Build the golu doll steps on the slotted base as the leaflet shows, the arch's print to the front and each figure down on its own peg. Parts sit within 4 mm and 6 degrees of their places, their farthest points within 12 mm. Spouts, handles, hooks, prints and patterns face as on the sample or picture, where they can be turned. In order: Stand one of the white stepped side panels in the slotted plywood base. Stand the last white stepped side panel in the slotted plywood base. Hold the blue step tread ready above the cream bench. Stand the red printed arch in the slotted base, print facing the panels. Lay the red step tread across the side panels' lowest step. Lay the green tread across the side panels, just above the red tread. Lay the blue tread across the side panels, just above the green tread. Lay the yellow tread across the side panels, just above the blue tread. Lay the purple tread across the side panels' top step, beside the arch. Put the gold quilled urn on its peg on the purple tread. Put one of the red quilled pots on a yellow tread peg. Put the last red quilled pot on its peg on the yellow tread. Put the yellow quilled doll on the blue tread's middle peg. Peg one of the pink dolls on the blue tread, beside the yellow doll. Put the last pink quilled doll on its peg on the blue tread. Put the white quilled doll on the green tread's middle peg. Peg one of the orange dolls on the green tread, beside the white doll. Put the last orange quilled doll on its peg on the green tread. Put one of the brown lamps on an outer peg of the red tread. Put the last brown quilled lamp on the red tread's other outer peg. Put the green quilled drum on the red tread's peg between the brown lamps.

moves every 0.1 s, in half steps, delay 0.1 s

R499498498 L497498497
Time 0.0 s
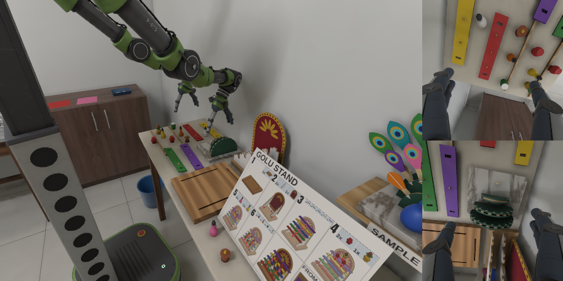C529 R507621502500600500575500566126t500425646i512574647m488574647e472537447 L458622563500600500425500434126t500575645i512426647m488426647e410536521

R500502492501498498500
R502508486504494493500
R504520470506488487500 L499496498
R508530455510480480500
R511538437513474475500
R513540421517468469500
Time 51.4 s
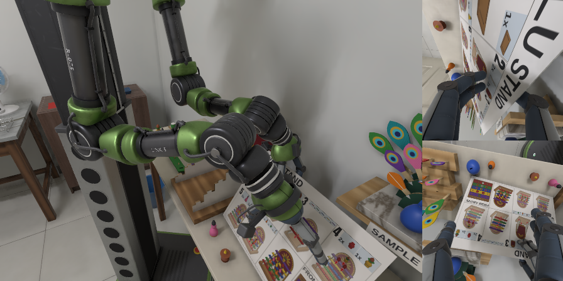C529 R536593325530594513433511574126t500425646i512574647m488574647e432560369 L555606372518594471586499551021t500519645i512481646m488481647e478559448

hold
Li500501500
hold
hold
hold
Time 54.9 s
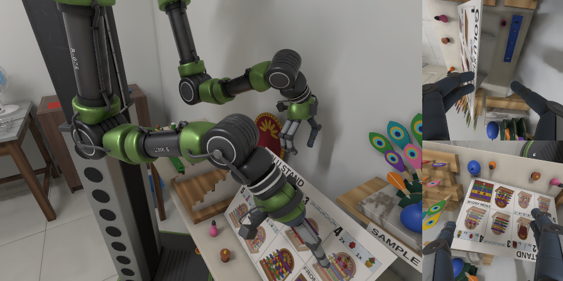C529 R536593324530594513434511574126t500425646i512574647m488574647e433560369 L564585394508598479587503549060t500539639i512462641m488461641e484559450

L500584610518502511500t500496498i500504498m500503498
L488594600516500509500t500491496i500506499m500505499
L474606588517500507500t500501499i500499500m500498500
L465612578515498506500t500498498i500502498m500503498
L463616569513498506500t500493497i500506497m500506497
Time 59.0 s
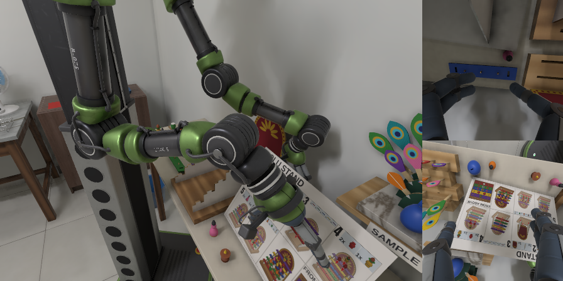C529 R536593324530594513434511574126t500425646i512574647m488574647e433560369 L570633410505599489453512587054t500536633i512465635m488465635e505549444

L507498483498448499500
L507498483498450499500
L504498485498450499500
L504498485498450499500
L504498485498450499500
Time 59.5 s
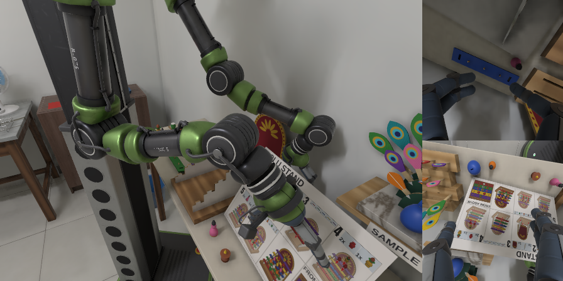C529 R536593324530594513434511574126t500425646i512574647m488574647e433560369 L572633406509599490425514565054t500536633i512465635m488465635e509546442

L504500486500450500500
L502500486501450498500
L504498486501450498500
L502500486501448498500
L502500486500448500500
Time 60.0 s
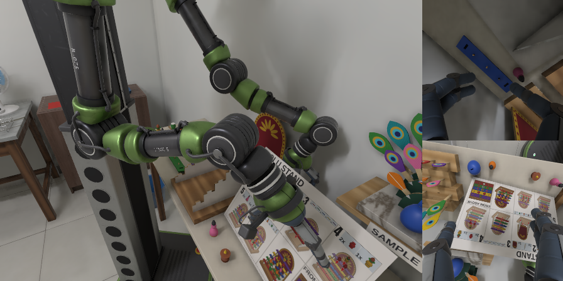C529 R536593324530594513434511574126t500425646i512574647m488574647e433560369 L573633403513599494407514535054t500536633i512465635m488465635e512544441

L500500485500450500500
L499500487500450500500
L499500487500450500500
L499500487500450500500
L499502487499450502500
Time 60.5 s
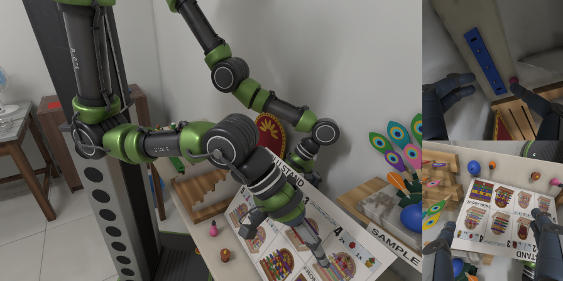C529 R536593324530594513434511574126t500425646i512574647m488574647e433560369 L573633400514599500401514500054t500536633i512465635m488465635e513543441

L499502487499450502500
L497504487499450502500
L497502489499452502500
L498502491499464502500
hold
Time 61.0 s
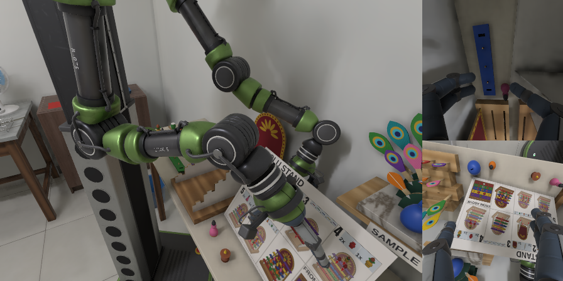C529 R536593324530594513434511574126t500425646i512574647m488574647e433560369 L574634397512599505407513466054t500536633i512465635m488465635e514543440

hold
hold
hold
L496500499500486500500
L497502495499470502500
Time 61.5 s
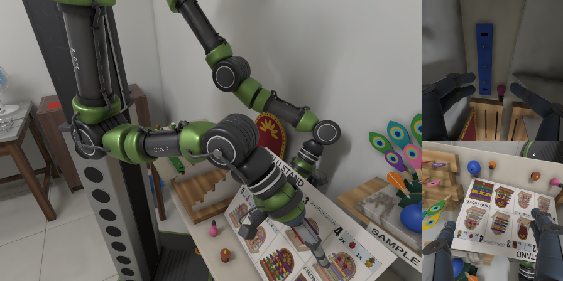C529 R536593324530594513434511574126t500425646i512574647m488574647e433560369 L574634396511599506410513457054t500536633i512465635m488465635e514543440

L496504491501456502500
L497506489501450504500
L497506489501450504500
L496508491498450506500
L496508491497450505500
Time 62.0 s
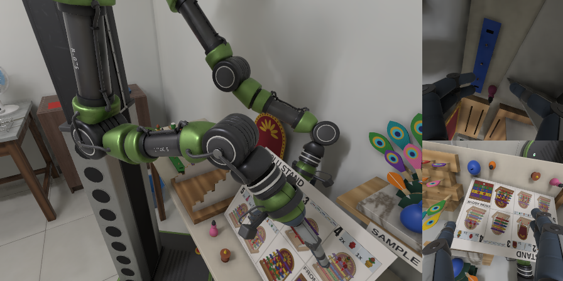C529 R536593324530594513434511574126t500425646i512574647m488574647e433560369 L573635394506599510427511433054t500536633i512465635m488465635e514543440

L496508493497450505500
L494508490497450505500
L496508491496450507500
L496510493496450507500
L498512493496450507500
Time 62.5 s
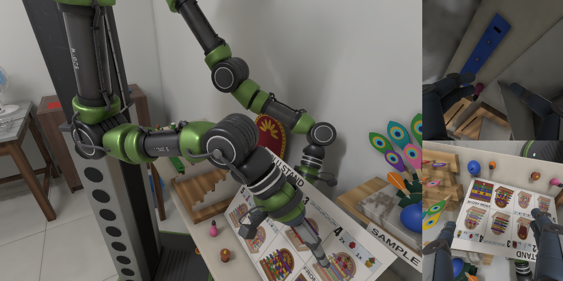C529 R536593324530594513434511574126t500425646i512574647m488574647e433560369 L573637392498600509455507411054t500536633i512465635m488465635e513544441

L497512495494450507500
L497514495494450507500
L497514495494450509500
L499514496492450506500
L499514496492450508500
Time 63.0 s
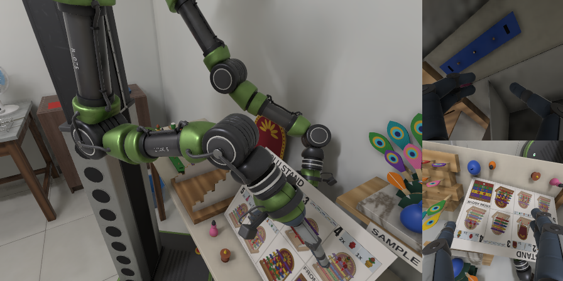C529 R536593324530594513434511574126t500425646i512574647m488574647e433560369 L572640391490599503488502401054t500536633i512465635m488465635e512545443

L499516498490450508500
L501516498490452508500
L500518500488452507500
L502516499488452505500
L502518501488452507500
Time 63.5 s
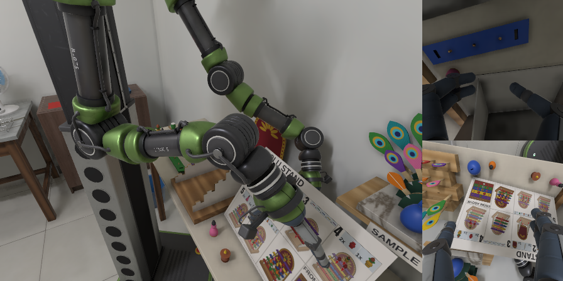C529 R536593324530594513434511574126t500425646i512574647m488574647e433560369 L573644390485599492523495403054t500536633i512465635m488465635e510547446

L504520501486452507500
L505520503486452507500
L507522504484452506500
L507522504484452506500
L505524505482454506500
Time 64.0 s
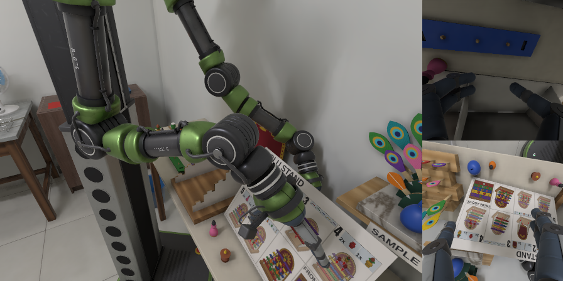C529 R536593324530594513434511574126t500425646i512574647m488574647e433560369 L574648389485596477554489417054t500536633i512465635m488465635e507550448

L501522504482458504500
L493518504485468502500
L483514502489476501500
L478508498
L474502495
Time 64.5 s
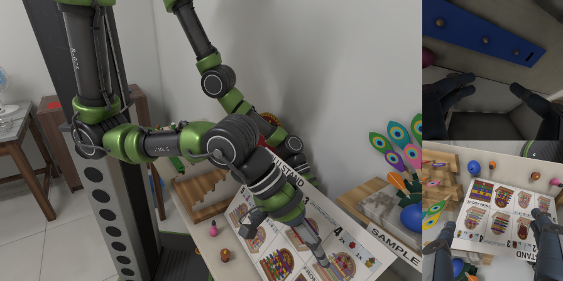C529 R536593324530594513434511574126t500425646i512574647m488574647e433560369 L573652389490593464573483434054t500536633i512465635m488465635e504552451

L472500495
L474498497
L474498497
L476498498
L474498497
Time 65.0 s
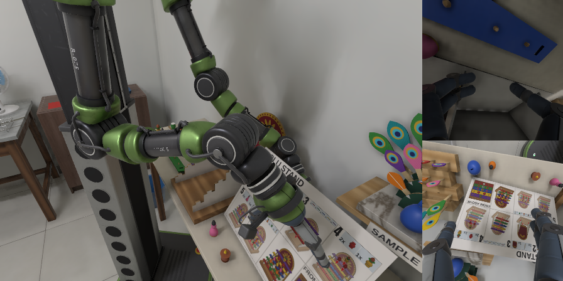C529 R536593324530594513434511574126t500425646i512574647m488574647e433560369 L569652388491593464574482435053t500536633i512465635m488465635e498555452

L474500497
L472498495
L472500495
L472498495
L474498497
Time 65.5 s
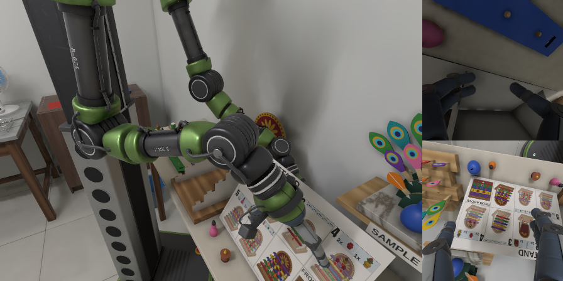C529 R536593324530594513434511574126t500425646i512574647m488574647e433560369 L564652387490593464574482435053t500536633i512465635m488466635e492557454

L474498497m500499500
L476498496
L482500497
Lm500498500
hold
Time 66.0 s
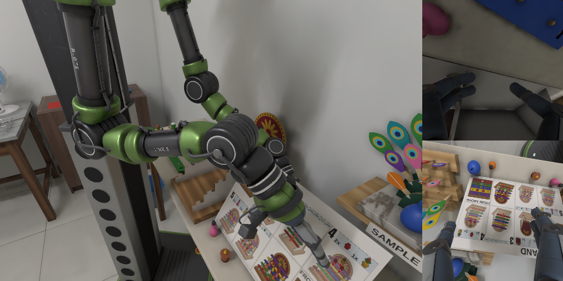C529 R536593324530594513434511574126t500425646i512574647m488574647e433560369 L559652387490593464574482435053t500536633i512465635m488466634e488559455

hold
hold
L513492506m500501500
L529482508t500498498i500501498m500502499
L547470510504510499500t500496499i500503499m500504499
L555464513508522500500t500498497i500502497m500502497
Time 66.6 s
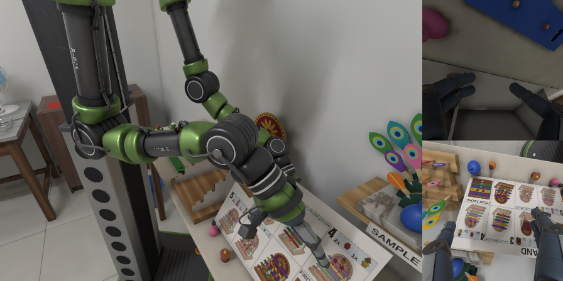C529 R536593324530594513434511574126t500425646i512574647m488574647e433560369 L562651387490593464574482435052t500535632i512466634m488466634e489558455

L546466512511536499500t500496499i500503499m500503499
L532470511513544497500t500501500i500499500m500499500
L514476508516548496500t500501499i500500499m500500499
L504480507516548496500
L498482506514548495500
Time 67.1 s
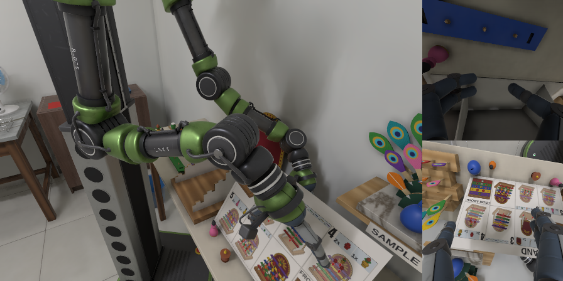C529 R536593324530594513434511574126t500425646i512574647m488574647e433560369 L569646389484596475555488417048t500533631i512468632m488468632e499554452

L497484505514550495500
L497486505512550495500
L494488507512550495500
L494488507510550492500
L492488506510550492500
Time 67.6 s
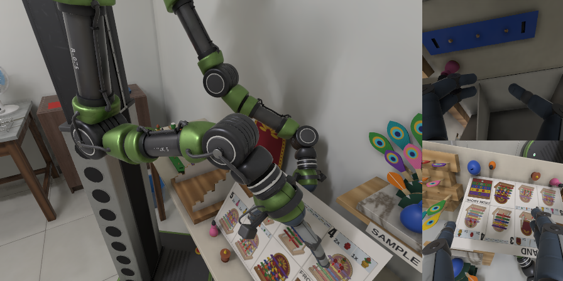C529 R536593324530594513434511574126t500425646i512574647m488574647e433560369 L569643391482598490522494403048t500534630i512468631m488468631e506550448

L492488506508550492500
L492490506508550494500
L492492508506550493500
L494490507506550493500
L492492508504550493500
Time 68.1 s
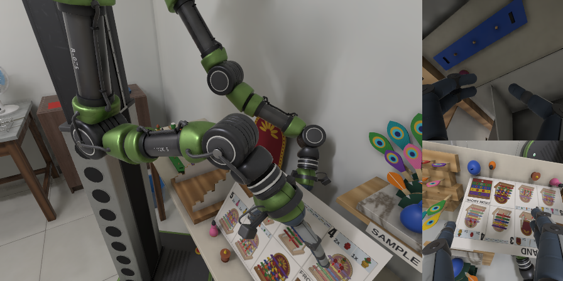C529 R536593324530594513434511574126t500425646i512574647m488574647e433560369 L568641392486599501487500401048t500534630i512468631m488468631e509547445

L494490507505550491500
L494492509504550493500
L493494511504552493500
L493494511502552492500
L491494510502552494500
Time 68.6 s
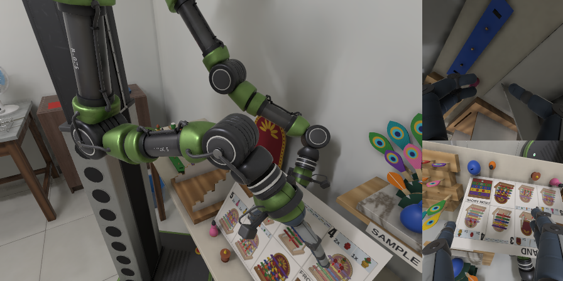C529 R536593324530594513434511574126t500425646i512574647m488574647e433560369 L567640394493599508453504412048t500534630i512468631m488468631e511546443

L494492509500550494500
L494494509502550494500
L495494509500550494500
L495494511502552494500
L495494511499552496500
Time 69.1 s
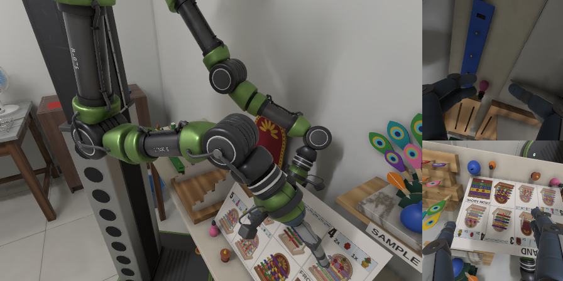C529 R536593324530594513434511574126t500425646i512574647m488574647e433560369 L566639395501600509425507434048t500534630i512468631m488468631e511545441

L495496511499552496500
L495496511499550496500
L495496511499550496500
L495496511499550498500
L497496510499552498500
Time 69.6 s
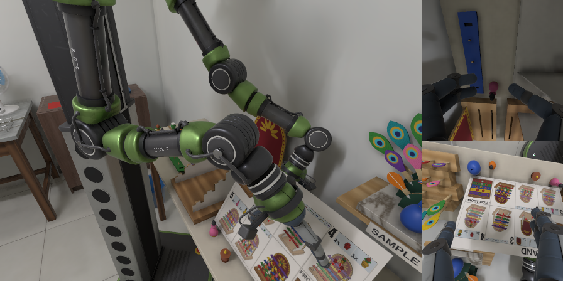C529 R536593324530594513434511574126t500425646i512574647m488574647e433560369 L566639397508599507407510465048t500534630i512468631m488468631e511545441

L497498510499552498500
L499498510499552498500
L497498512499550498500
L499498510499548498500
L498498508500534500500
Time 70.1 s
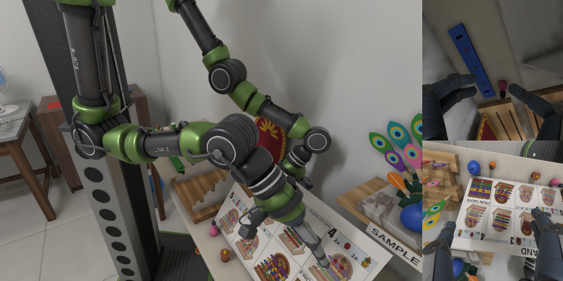C529 R536593324530594513434511574126t500425646i512574647m488574647e433560369 L566638399511599502401511500048t500534630i512468631m488468631e511545440

hold
hold
L497498503500502500500
hold
hold
